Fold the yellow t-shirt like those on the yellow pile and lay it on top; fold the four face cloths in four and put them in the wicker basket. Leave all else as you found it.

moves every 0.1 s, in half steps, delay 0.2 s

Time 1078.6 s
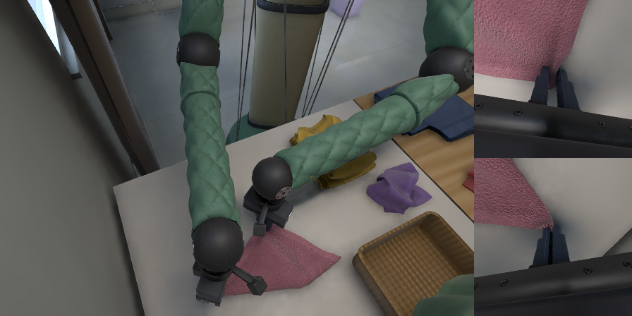C556 R488667273495598483474482405002e473611409 L518677313502599489415507553013e624601385

L494500506500500502495
hold
L498502504
hold
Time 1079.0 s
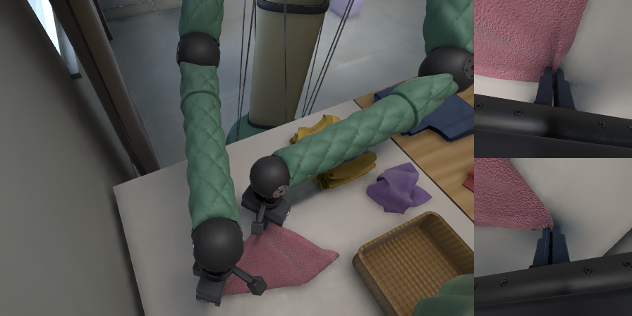C556 R488667273495598483474482405002e473611409 L517677314501599489416507553005e624600384

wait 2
R502488504500496500500 L502492506500502498500
R504480508498494500500 L506484508
R504474510498492500500 L508474508500504498500
R504474512498492500500e504498496 L508470508498504498500
R506468512496490500500 L508466510498506496500
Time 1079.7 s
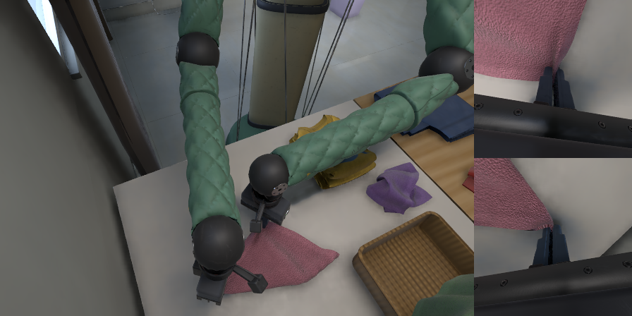C556 R488666274495598482476481405002e472611410 L517676315502599489416508554005e624600384

R506470514496490500500 L510466512498506496500
R506468514496488502500 L510462510498506496500
R506466514496488502500 L510462510498508496500
R506462516496486500500 L512458510498508496500
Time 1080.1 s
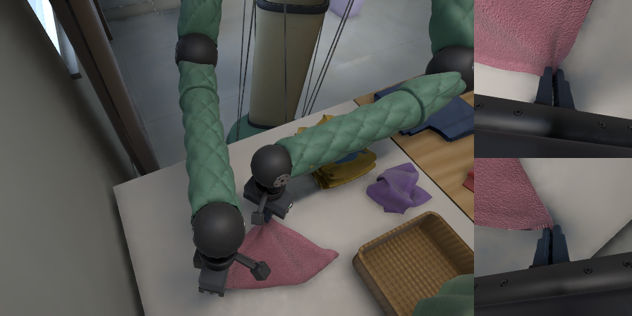C556 R489660276497598479483479404002e470614414 L519669317504599487419511557005e628598383

R504462516496486500500 L512460512498508496500
R504462518494486500500 L512458514498508496500
R506462520494486500500 L514456514498508496500e508480484
R504460522494486500500 L516454512498508494500e510476482
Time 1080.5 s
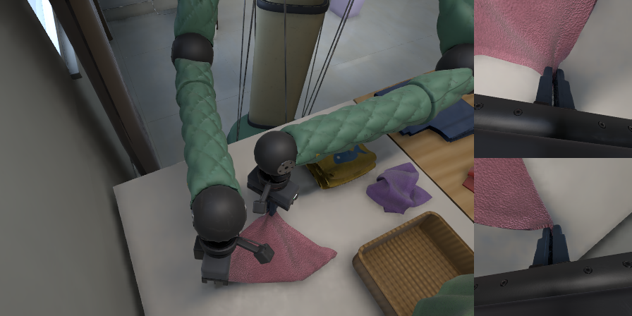C556 R490654279498597476491476403002e468615416 L521662318506599485422513561005e631596382

R504458520492486500500 L516454510498508494500
R504460522492486500500 L516454512496510494500
R504460526490486500500 L518452512494512492500
R504458528490486498500 L518452512492514490500
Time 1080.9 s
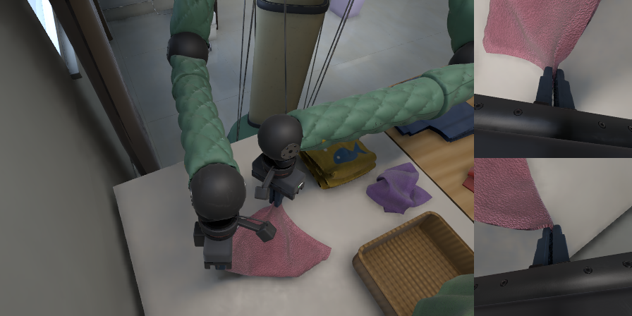C556 R491646282501596471500471404002e464617420 L523653320508598483426517565005e635592379

R504458528490486498500 L518452512492514490500
R502458530490486498500e486506514 L518452514492512490500
R502462530490486498500e488506516 L520454512492512492500
R502462530490486498500e484504514 L520454512492512492500
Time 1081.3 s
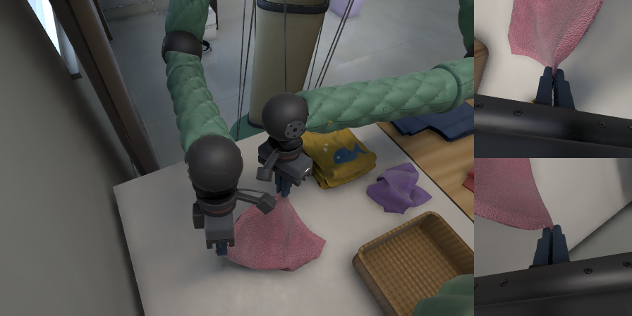C556 R491638288504593465509464407002e459619426 L527644323512597477433525570005e640588377

R500462530492486500500e482502512 L520454512492512490500
R500460530490486500500 L518452512492512490500
R498460528490486498500 L518454510494512492500
R500462528492488498500 L516456512494512492500
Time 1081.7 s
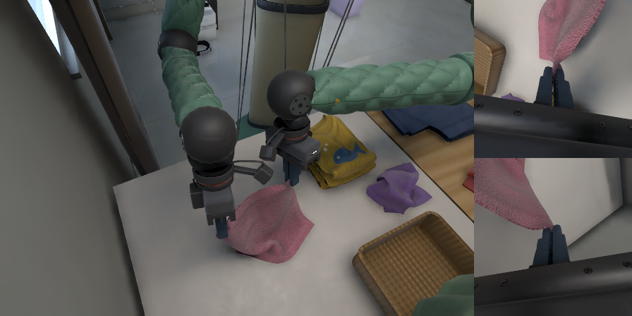C556 R491630294509591459518458411002e455621432 L531635325516594471441533574005e644583375

R500462528494488498500 L516456512492512492500
R500462526494490498500 L514456510492510492500e508470484
R498464526494490498500 L514458510492510492500
R498466526496490500500 L510460514494510492500
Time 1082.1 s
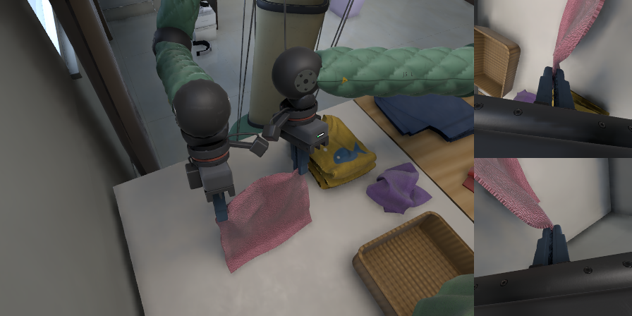C556 R491623299514588455525453415002e450622436 L534626327518592465450540577005e647579372

R498468526496492500500 L510462516494508492500
R498470524496492498500 L508464514494506494500
R498470524496492498500e496500502 L508464514492506496500
R498472520498492498500 L506468514494506494500
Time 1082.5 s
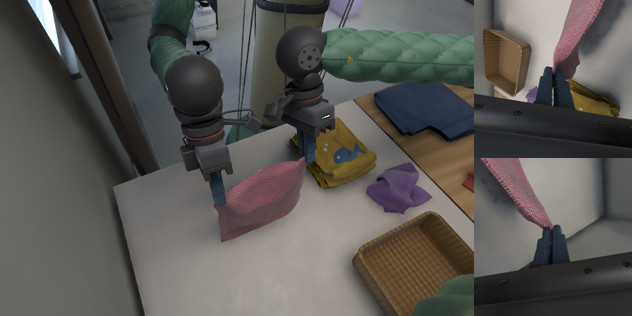C556 R490616304517587453530450419002e446622439 L536618329521589459457546578005e649574370

R498474520498494500500 L506470512494506494500
R498478518496494500500 L506474512496506496500
R498480516 L506476510496506496500
R500486510 L504482508
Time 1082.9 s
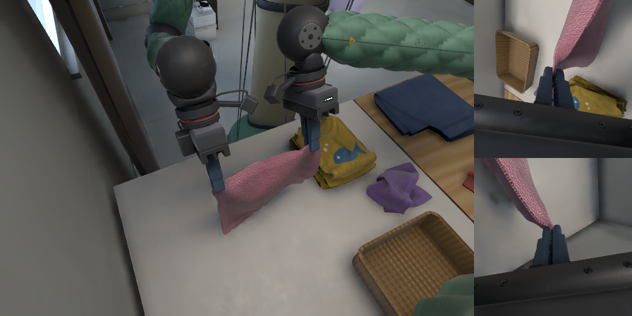C556 R490611309521585452534448422002e443622442 L538611332522586454462551577005e651570368

R502492504500498500500
hold
hold
hold
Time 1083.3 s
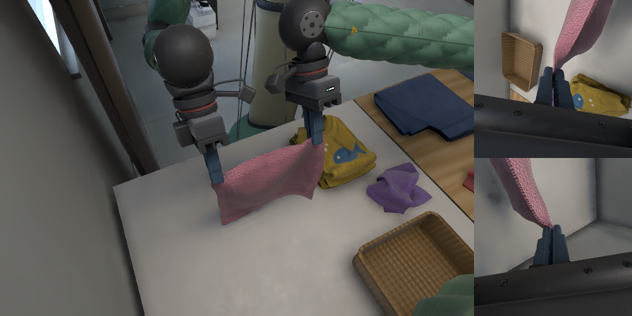C556 R489609310522585452535447423002e442622442 L538609333522585452465553577005e651569368

R502496504
R504496504
R504496504 L504496502
R504496504
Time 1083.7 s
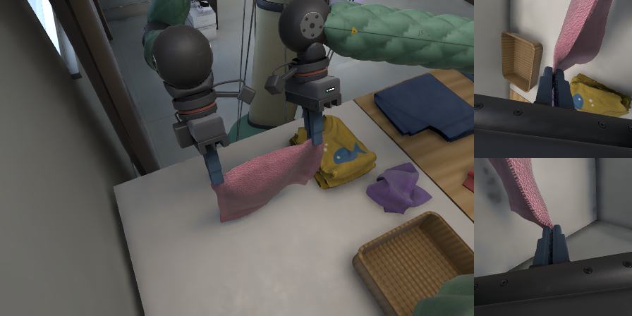C556 R489609310522585452535447423002e442622442 L538609332522585452465553577005e651569368

hold
hold
hold
hold
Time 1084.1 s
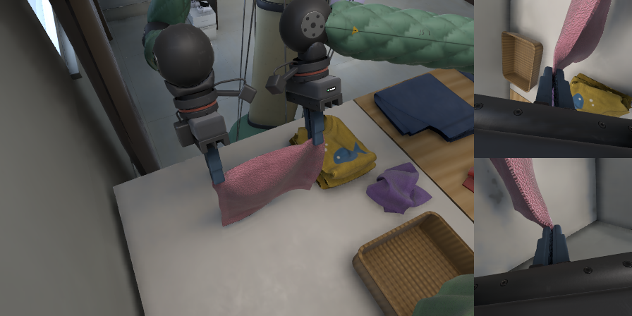C556 R490609310522585452535447423002e442622442 L538609332522585452465553577005e651569368

L502498504
hold
hold
hold
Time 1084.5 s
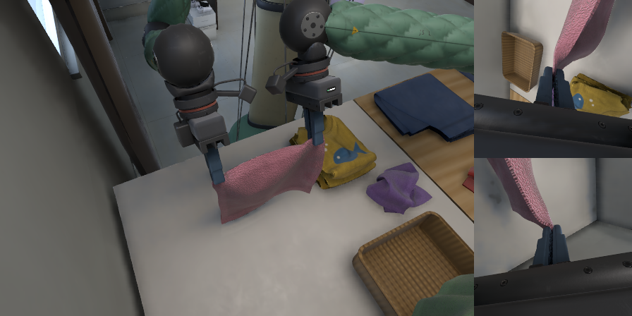C556 R490609310522585452535447423002e442622442 L538609332522585452465553577005e651569368

hold
hold
hold
hold
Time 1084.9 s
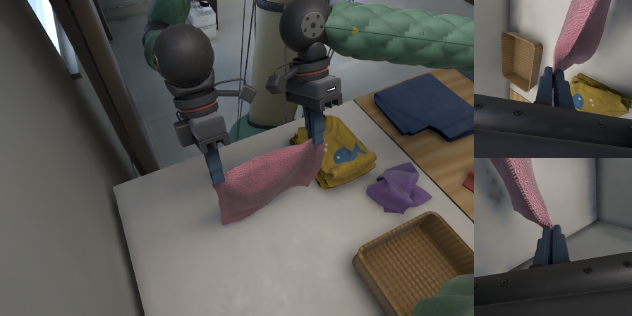C556 R490609310522585452535447423002e442622442 L538609333522585452465553577005e651569368

hold
hold
hold
hold
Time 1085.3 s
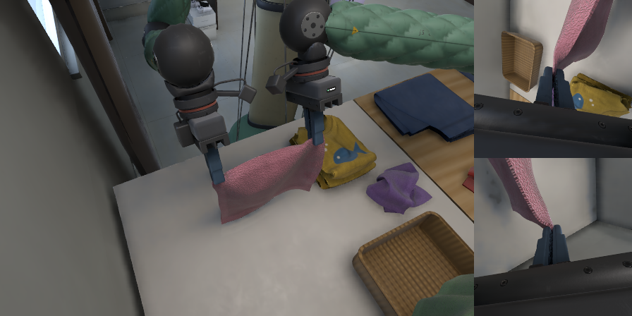C556 R490609310522585452535447423002e442622442 L538609333522585452465553577005e651569368

hold
hold
hold
hold
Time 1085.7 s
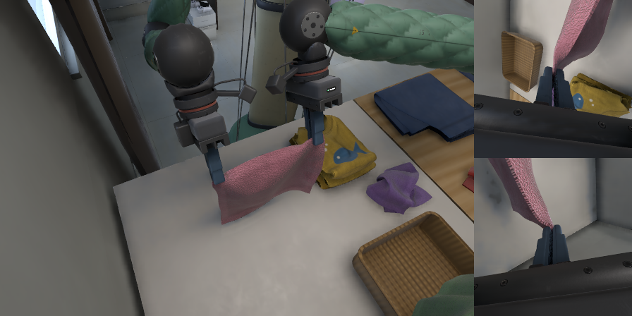C556 R490609310522585452535447423002e442622442 L538609333522585452465553577005e651569368

hold
hold
hold
hold
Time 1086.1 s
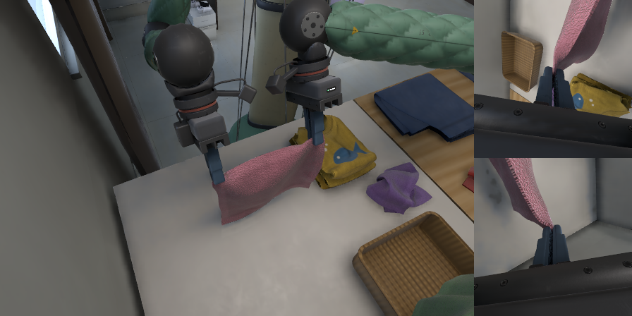C556 R490609310522585452535447423002e442622442 L538609333522585452465553577005e651569368

R502506498502500500500 L504506500
R502516494504500502500 L506516496502500502500
R504522492504500502500 L508522492506500504500
R504524490506500504500 L510524490508500504500
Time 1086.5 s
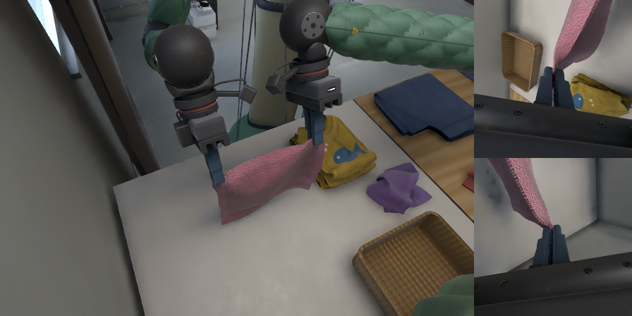C556 R490610310522586453535448422002e442622441 L539610332522585452465552577005e652570369

R506524486506500504500 L510526490508502504500
R508524482508500504500e518494470 L512528486506502504500
R510526480508500504500e522494466 L514526480506500504500e510500504
R512526476508500504500e522490462 L516526478508500504500
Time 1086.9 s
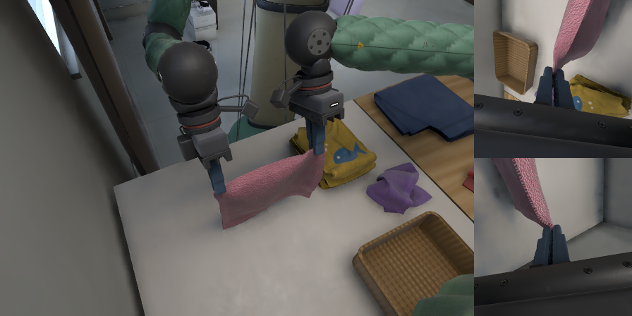C556 R490615307520588456536452420002e443621439 L540615330520588457464548580005e654571370

R516524472508498504500e522486458 L514524474510500504500
R518524470508498506500 L514526470510500504500
R516526470510500506500 L516526468510500504500
R514526470510500504500 L516526468508502504500
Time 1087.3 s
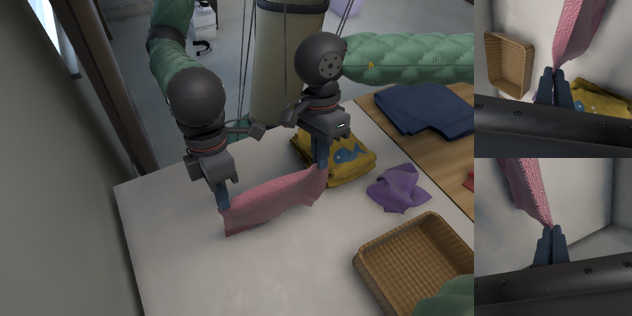C556 R493621302518591462537458417002e447620434 L543621325518591462462542583005e657571371

R516528470510500504500 L516528470508500504500
R516528470508500504500 L514528470510500506500
R516528470508500506500 L516528472510500506500
R514528470508500506500 L516528470508500504500
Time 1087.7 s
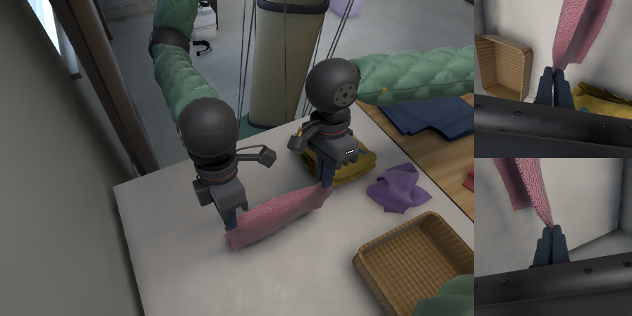C556 R497628294515594469539466414002e452616425 L546628317515594469461535585005e659573373

R514528472508500504500 L514528472508500504500
R514528474508500504500 L514528472508500504500
R512526474506500504500 L514528474508500504500
R512526474506500502500 L512526474
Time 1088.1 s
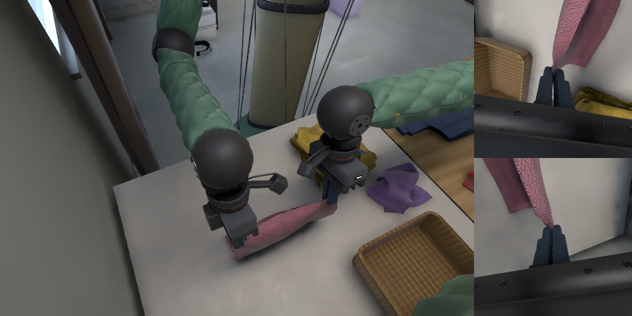C556 R499634288512596474540472413002e455614419 L549634311512596474460528587005e659574374

R512524476504500502500 L510524476504500502500
R510522478504500502500 L510522478
R508522480 L510522480504500502500
R508518482502500502500 L508520484
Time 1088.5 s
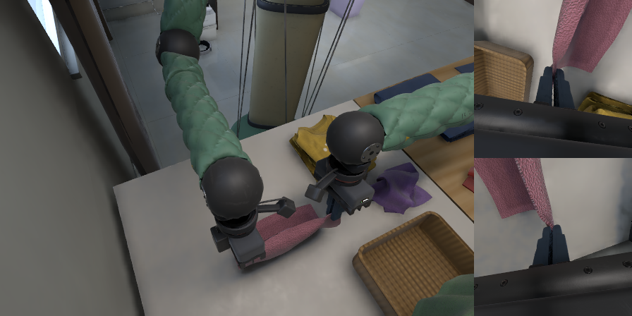C556 R502640282510597478540476412002e459611413 L552640305510597478460524588005e659575374

R508516486502500502500 L508516486502500502500
R506512488 L506514488502500502500
R502506494502500500500
hold
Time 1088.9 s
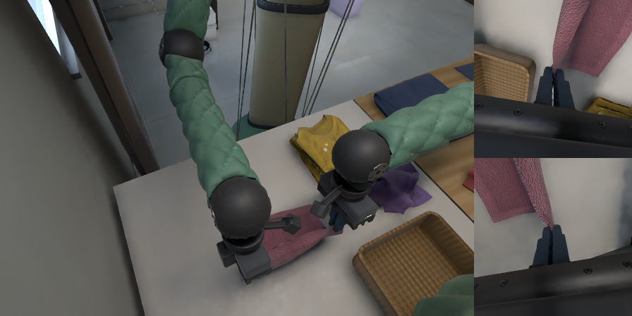C556 R504645278509598481541479411002e463609409 L554645301509598481459521589005e658576375

L498496502
hold
hold
hold
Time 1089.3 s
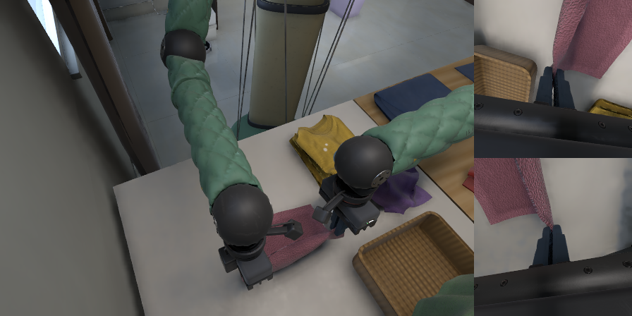C556 R505646277509598481541479411002e463608409 L555646300508598481459521589005e658576375

R498498500 L496498502
R496498500
L496496502
hold
hold
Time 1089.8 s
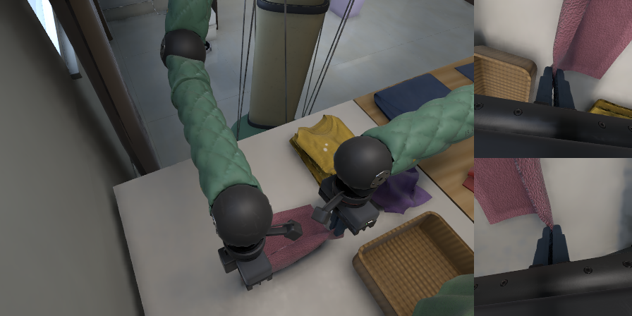C556 R504646277509598481541479411002e463608408 L554646300508598481459521589005e658576375

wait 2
R496498510496500498500e510502500 L498498508498500498500
R494500518494500498500 L496500514494500496500
R492504524492500496500 L494502520492500496500
R490502526490500496500 L494502522490500496500e492502498
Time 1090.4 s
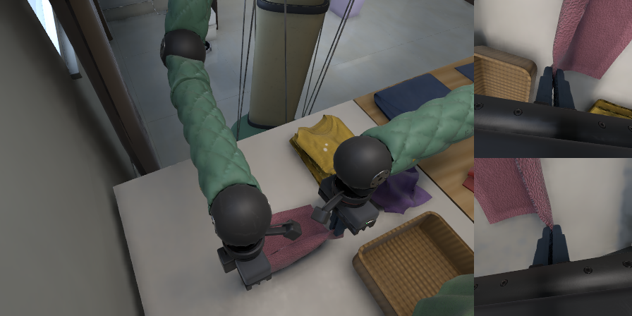C556 R504646278510597480540477411002e463610411 L554646300509598480459522589005e658576375

R490504528488500494500 L494504520488500496500
R490506530488500494500 L494504520488500494500
R490508530488500494500 L494508524488500494500
R490508530486500494500 L494508524486500492500
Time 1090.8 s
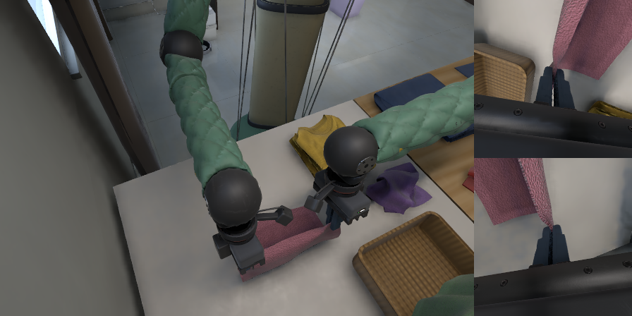C556 R502647282512596473540471413002e460614417 L553647304512596474460529587005e658576375

R490512532484500492500 L494510526484500492500
R490512534484500492500 L494512524484500492500
R488516534484500492500 L494516526484500492500
R488518532484500494500 L494518526484500492500
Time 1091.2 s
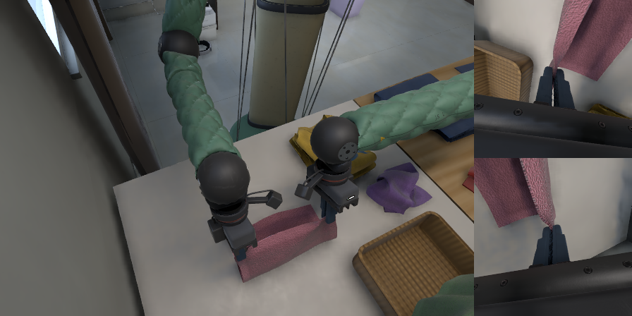C556 R500650289517591463538459417002e455621431 L552650309517592464462540583005e658579377

R490520532484500492500 L494518524484500492500
R490520530482500492500 L496520524482500492500
R490520528482500492500e498522548 L496520522482500494500
R492520526484500494500e502520544 L496520520484500494500
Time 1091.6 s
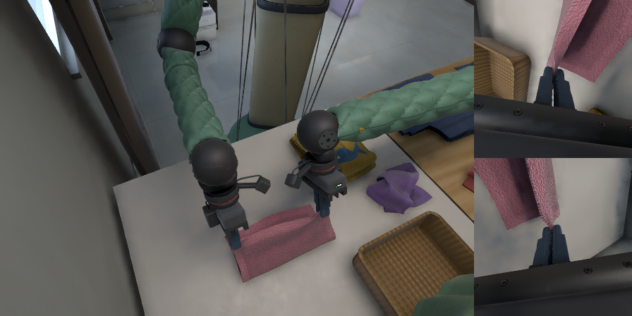C556 R498654295522586453535449422002e452626443 L551654314522586454464551578005e656582378

R494522526484500494500 L496520518484500492500
R494522522484500492500 L498522518484500492500
R494524520484500492500 L498524516484500494500
R494526520484500494500 L496526516486500494500
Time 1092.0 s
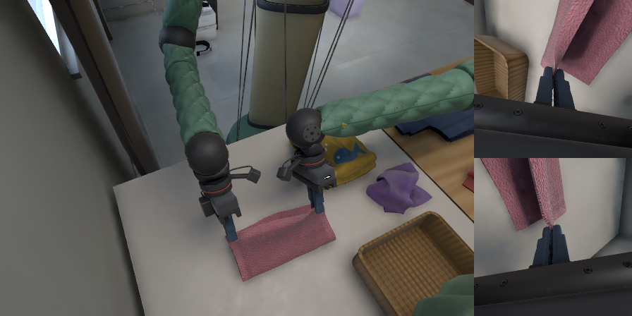C556 R496659300525580445533440427002e451629452 L550658317525580445467561572005e654585379

R494526518486500494500 L496526514486500494500e476512502
R496528516486500494500 L498530514486500492500
R496530514488500494500 L500530510488500494500
R496530512488500496500 L500530512490500496500
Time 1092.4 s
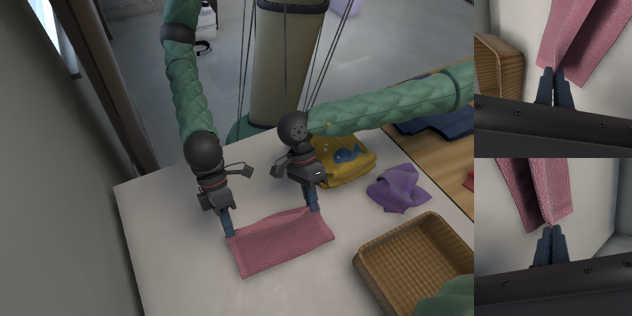C556 R495665304529571436529430435002e450632463 L549665320529571436470570565005e650589381

R496528512490500496500e508506514 L500528508490500496500
R498522510492500496500e510506508 L500522506492500496500
R500512506e506504500 L500514506
Re502500492
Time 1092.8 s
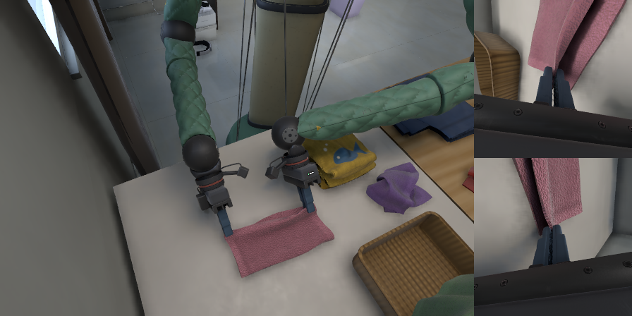C556 R494671306531566432528425440002e450633467 L549671322531566432472575560005e648592383

hold
R502496502
L502496500498500500500
hold
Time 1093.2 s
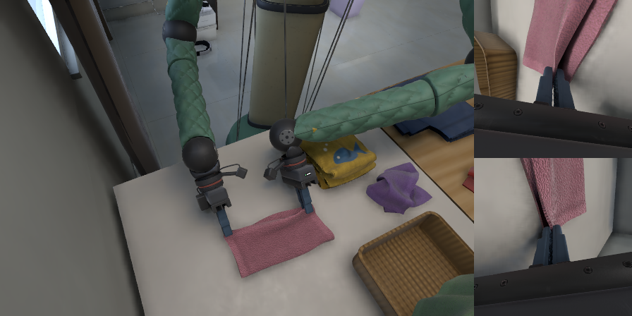C556 R494673306532565431527424441002e450634469 L548673322532565431473576559005e647593383

R502496502
R504496502
hold
hold
hold
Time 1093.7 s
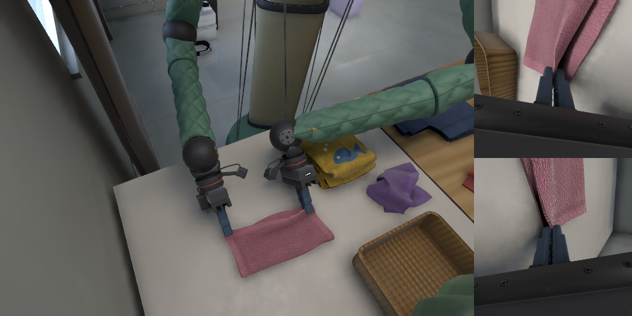C556 R494673306532565431527424441002e451634469 L548673322532564430473577558005e647593383

R502494500498500500510 L502496500500500500510
R504492498498500500520 L502492498500500500518
R504490496 L504490496
R504488494500500500500 L504488496
R504490496
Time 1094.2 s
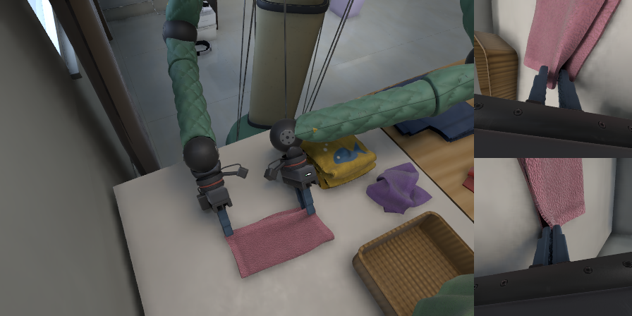C556 R495672306532564430527423442010e451634468 L549672322532564430473577559022e647593383

R502492500
R498492510 L500492508
R494488518 L496488516
R492484524 L492484524
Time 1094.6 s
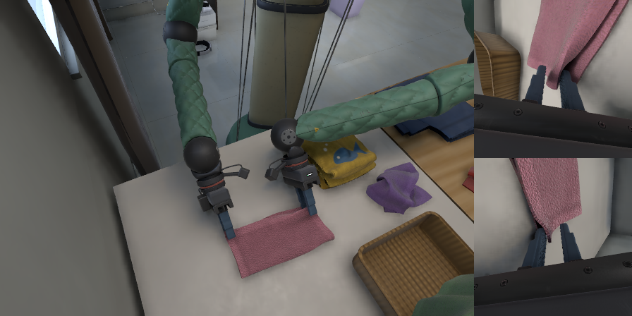C556 R495671305532564430527423442022e451633468 L549671321532564430473577559023e648592383

R490482526 L488482528
R490480526 L488482528e490498496
R490482526 L490482526
R490484524 L492484524
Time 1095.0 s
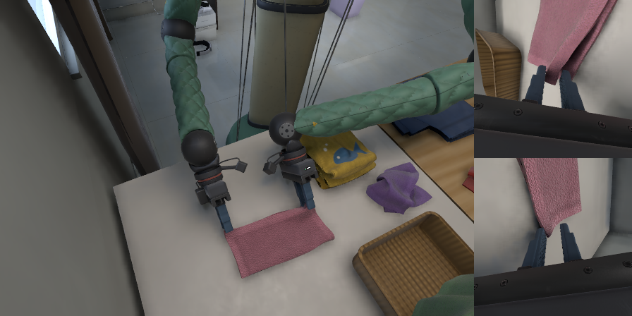C556 R493668310532564430527423442022e448633472 L547668325532564430473577559023e647592383

R492488520 L492486520
R496490512
hold
L502498502
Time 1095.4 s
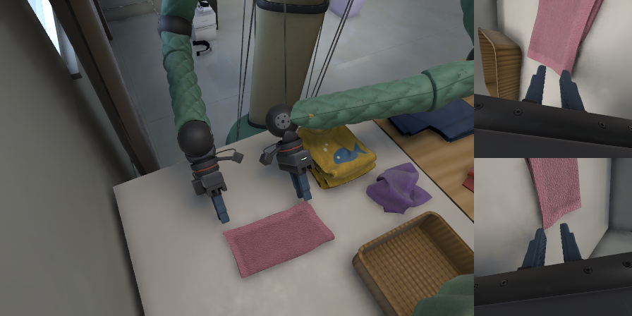C556 R491666314532564430527423442022e445633476 L545666330532564430473577558023e647592383

hold
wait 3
L504496502
hold
hold
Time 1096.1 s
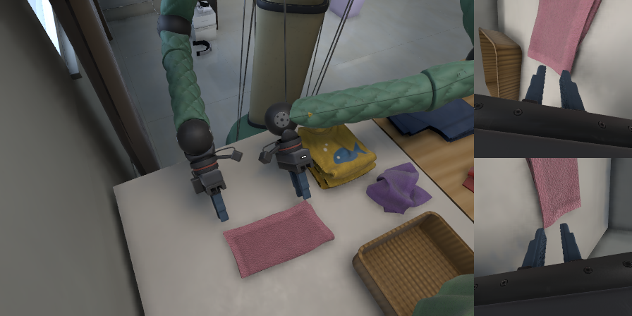C556 R491666314532564430527423442022e445633476 L545666330532564430473577558023e647593383

hold
R506492504504506500500 L502492494504506500500
R510486506506510498503 L502486486506512500503
R512482506508512498500e542514492 L504482480508514502500
R512482508510514498504e546514490 L504484478510516502500
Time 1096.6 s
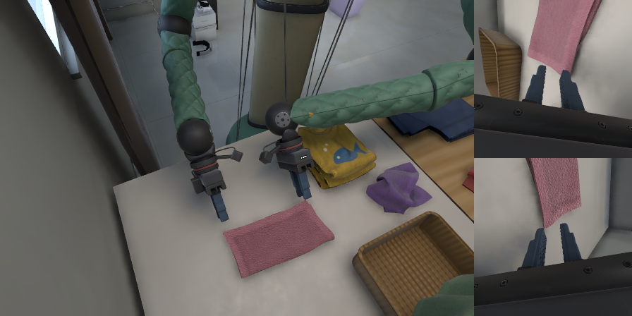C556 R491666314531565431526424440022e446633476 L545665329531565431474576560023e648592383

R514482508510516498500 L502484476510518502500
R512480506510518498500 L502482474510520502503
R514482506512520496500 L502480472512522502500
R514482508514520496505 L500480472514522502500
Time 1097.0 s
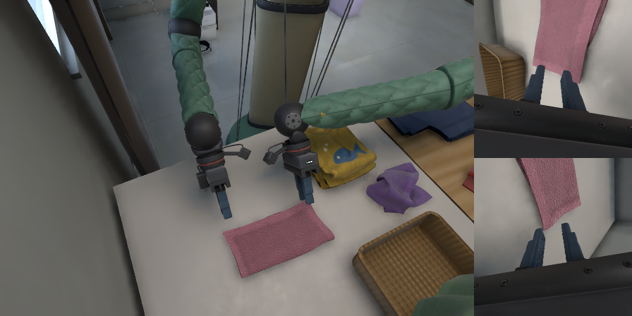C556 R494662315525569432517428433026e457637476 L546662324521570432482571568029e654585380

R514482508514520496500 L500482472514524502500e522462482
R516482506514522498500 L502484472514524504505e520460482
R518484506514524498500 L500484470514526504500
R518484508514524496505 L500482470514526502500
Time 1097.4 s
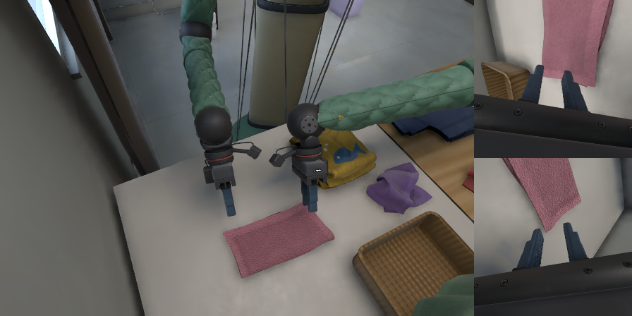C556 R496659316519574436506434425031e464638475 L546659318511576436491565576029e658580377

R516486508516522496500 L498484472516528502500
R516486506516524496503 L494486472516528502505
R518486506516526496500 L494488472516528502500
R518488506516526496500e564498464 L494490474518528502503
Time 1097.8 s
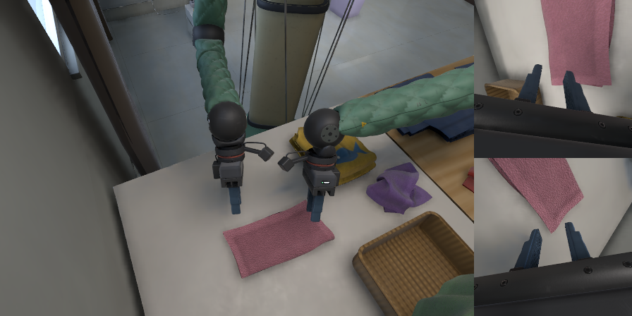C556 R500656318509581443490443418040e478639471 L546656311497583445507555583039e663570373

R518488504518526496500 L494488474518530504500
R518490504518526496505 L492490476518530504503
R518492506518526496500 L490492480518530502500
R518494506518526494503 L486492482518530502500
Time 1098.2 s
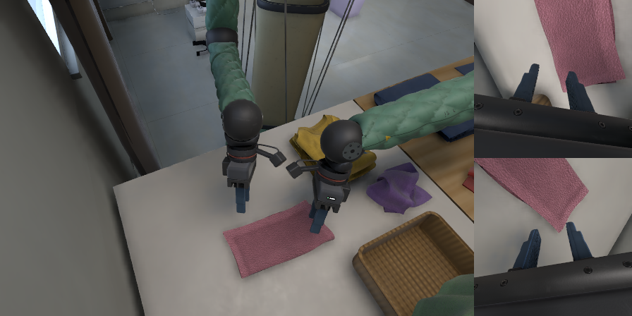C556 R504655318503587450475453416039e487639467 L545655306486589456521546586042e664565371

R516494504518526494500 L486492484516530504500e478470476
R516496504516526496500 L486494488516530502505e474478478
R520498504512528492500 L484494488516530500500e468482478
R520500504510528488504e528490472 L484498492516530498500
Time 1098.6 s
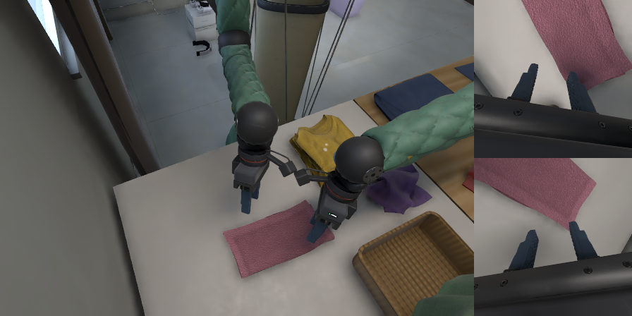C556 R507654319498592462458465417047e498638461 L543654301476593471539536585045e663558367

R522500502508528486500e504492472 L482498490516530494500
R520502500506526486500e488494472 L478502492516530492504
R522506500506526486500e488494474 L476504492514530492500
R522508500506526486504e490492474 L478504490514530492500
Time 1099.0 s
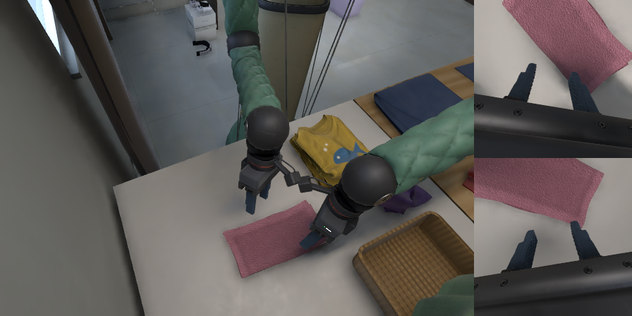C556 R512654319498595470440475424051e504636458 L540654299473596487557526578050e657554363

R524510498506524486500e506492476 L482506492512528492500
R522510496506524486500e506492476 L482510492512526492504
R522510496504524486500e494492474 L484512494512526492500
R516514496504524488503e484494474 L486512496512526492500
